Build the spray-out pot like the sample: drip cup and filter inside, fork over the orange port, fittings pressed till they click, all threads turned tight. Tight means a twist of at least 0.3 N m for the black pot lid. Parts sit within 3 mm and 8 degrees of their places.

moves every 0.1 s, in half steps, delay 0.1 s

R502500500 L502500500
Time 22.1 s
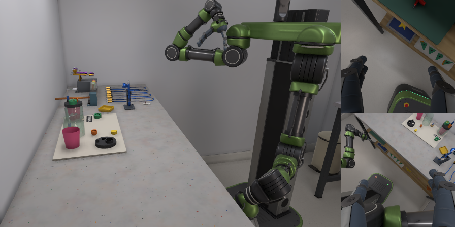C520 R553524588468584456411489544126t500425646i512574647m488574647e506540647 L562670416482596479428501569126t500575645i512426647m488426647e630629488

E508510
E528535
R504498500 E556568
E582599
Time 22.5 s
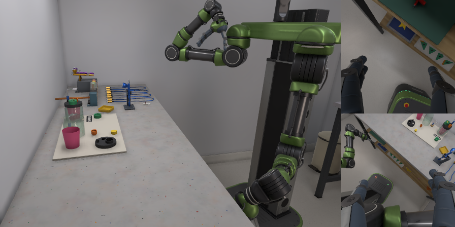C520 R553524588468584456411489544126t500425646i512574647m488574647e506540647 L562670416482596479428501569126t500575645i512426647m488426647e630629488

E597618
E597618
E581600
E554566
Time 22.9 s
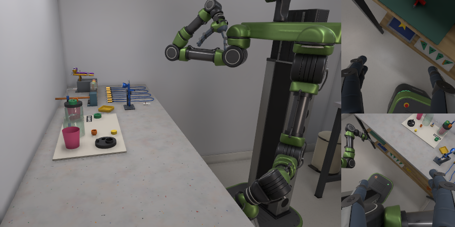C520 R553523588468584456411489544126t500425646i512574647m488574647e506539647 L562670416482596479428501569126t500575645i512426647m488426647e630629488

hold
hold
hold
hold
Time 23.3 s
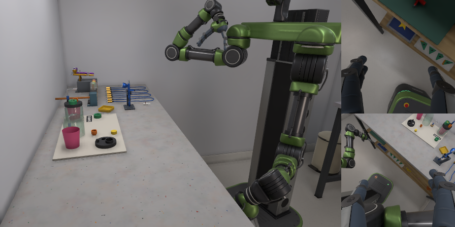C520 R553523588468584456411489544126t500425646i512574647m488574647e506539647 L562670416482596479428501569126t500575645i512426647m488426647e630629488

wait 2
R505494498496498486500t500502500i500498500m500498500 L510494507499502502500t500497500i500503500m500503500
R508488493492494473500t500511500i500489500m500489500 L517488514498504504500t500489500i500511500m500511500
R509480487487488452500t500512500i500488500m500488500 L528482524497506505500t500488500i500512500m500512500
R510474481483484434500t500511499i500489499m500489499 L536478531496508507500t500489500i500511500m500511500
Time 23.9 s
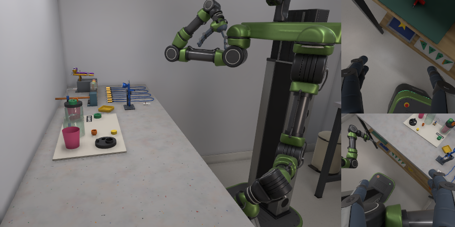C520 R554523588473585454410495543125t500428646i512570647m488570647e505542645 L563669417481596479428501570125t500572646i512430647m488430647e631629489

R506468476484480416500t500504500i500498500m500498500 L536474538496510507500t500489500i500511500m500511500
R499462472488476405500t500520502i500486502m500486502 L535472544495510509500t500489500i500511500m500511500
R491458470492472398500t500506501i500495501m500495501 L529470547494512511500t500489500i500511500m500511500
R481458467497468396500t500518501i500485501m500485501 L522468548494514511500t500497500i500499500m500499500
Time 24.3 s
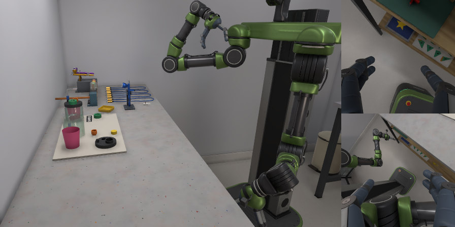C520 R556518584515583446413538532102t500441646i512560647m488560647e501558630 L568665423476595478432500573095t500557646i512444647m488444647e635631495

R473458465502466396500t500492498i500505498m500505498 L514466551494516511500t500489500i500508500m500508500
R465462460503464397500t500491498 L506466551493516512500t500498500i500503500m500503500
R456464456508464397500 L497466551493516512500t500496500
R447470451511464399500 L490466552493516512500t500496500i500503500m500503500
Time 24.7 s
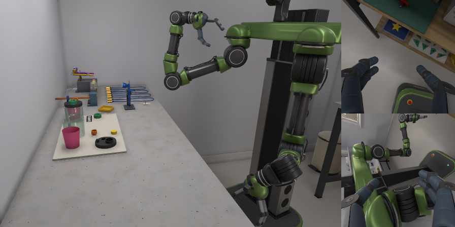C520 R553511579568556454445582519092t500445646i512555647m488555647e505579608 L570660431468592477438499579079t500547646i512452647m488452647e640632503

R441476445514462398500t500498500i500502500m500502500 L484466551493516512500t500479497i500515499m500515499
R437482441516460399500 L478468549493516512500t500500499i500502500m500502500
R435490435517456400500 L474468548493516512500t500505500
R432496432518456403500 L473470547493514512500i500494500m500494500
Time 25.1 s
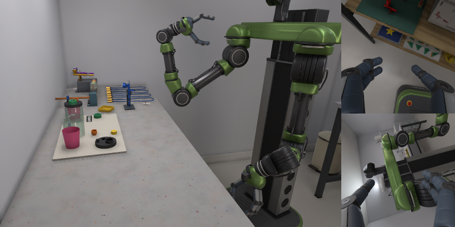C520 R544505571596509475496598519102t500440645i512559646m488559646e518598593 L568654439460589476446498584059t500536645i512460647m488460647e643632508

R429506430518454403500 L473470547493514512500
R427512429520454404500 L471470546493516512500
R424522427520452404500 L471470546493516512500
R425530425520450404500 L472470544493516512500
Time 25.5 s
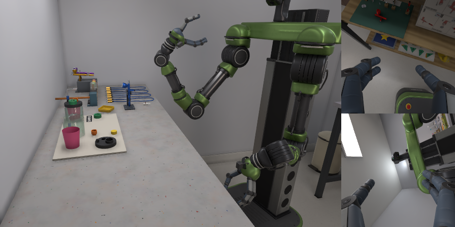C520 R532504560590457499541585534103t500440646i512559647m488559647e536613584 L563650447452585476453498588076t500547646i512454647m488454647e645632511

R425540425520448404500 L472470544493514512500
R426548426519448406500 L473472542493514512500
R425556428517448405500 L476474537494512511500
R424562430515448406500 L478478532495512509500
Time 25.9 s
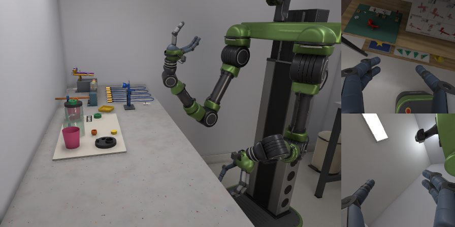C520 R518508548552416513565549558103t500440646i512559647m488559647e555623583 L558645454445580477461499592076t500547646i512454647m488454647e647631512

R428572431513446405500 L483482527496510507500
R433574434509448407500 L488486523497508505500
R449564447506458426500 L492490514
R468546462505470448500
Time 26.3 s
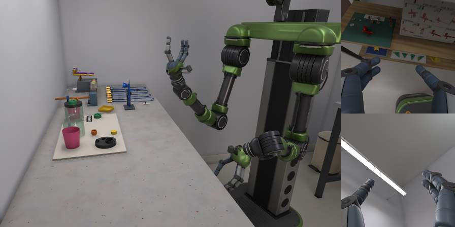C520 R504519536497401513559509580103t500440646i512559647m488559647e569628587 L554642459440577479466500594076t500547646i512454647m488454647e648631513

R480532473503480465500
R484526480502484471500
R484524483501486473500
R486524483500488475500
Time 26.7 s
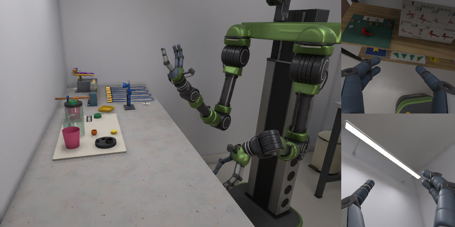C520 R499526530469405508546493588103t500440646i512559647m488559647e574629589 L554641459440577479467500594076t500547646i512454647m488454647e648631512

R488524484500488475500
R482538474500480462500
R472562460501468439500
R467586443500458420500
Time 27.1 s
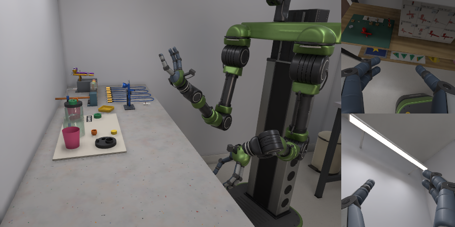C520 R496531527454411505537486592103t500440646i512559647m488559647e576630590 L554641459440577479467500594076t500547646i512454647m488454647e648631512

R469600435500454407500
R475610432499452402500
R487612432500454400500
R500616432501456398500
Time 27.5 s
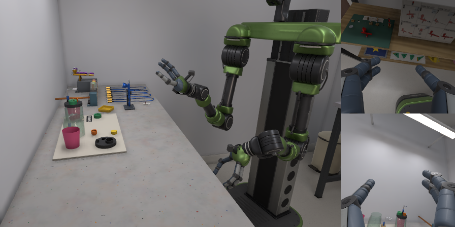C520 R489547517419443489504476597103t500440646i512559647m488559647e578630590 L554641459440577479467500594076t500547646i512454647m488454647e648631512

R513616434505458398500
R525612441508460402500
R537604449512464406500
R545590463513468416500
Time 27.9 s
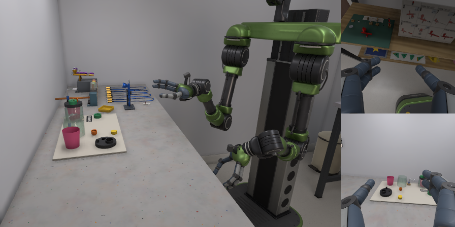C520 R489568505406496467468484593103t500440646i512559647m488559647e575629586 L554641459440577479467500594076t500547646i512454647m488454647e648631512

R547574476514474428500
R543558487514478441500
R538544493513484455500
R529530497510488469500
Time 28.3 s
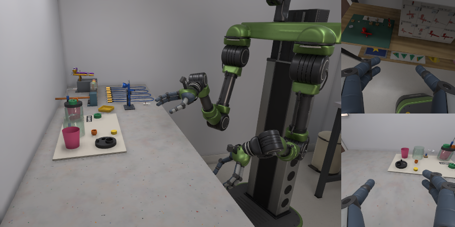C520 R497582499420537453448496586103t500440646i512559647m488559647e569627581 L554641459440577479467500594076t500547646i512454647m488454647e648631512

R516514500505494482500
hold
hold
hold
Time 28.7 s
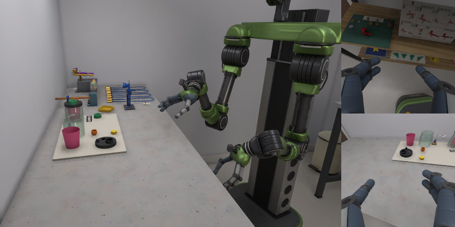C520 R500586498428550451444500583103t500440646i512559647m488559647e567626580 L554641459440577479467500594076t500547646i512454647m488454647e648631512

hold
hold
L501498503
R503498504
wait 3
R502498501 L502498501
R502494501 L502494501
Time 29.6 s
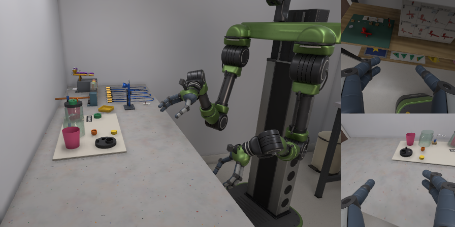C520 R500586499428550451444500583103t500440646i512559647m488559647e567626580 L554641460440577479467500594076t500547646i512454647m488454647e648631513

R502486501e499488497 L502486501e502488501
R502476501e498476499 L502476501e502478501
R502466501e500464500 L502466501e502464501
R501458503e500456500 L501458503e502456501
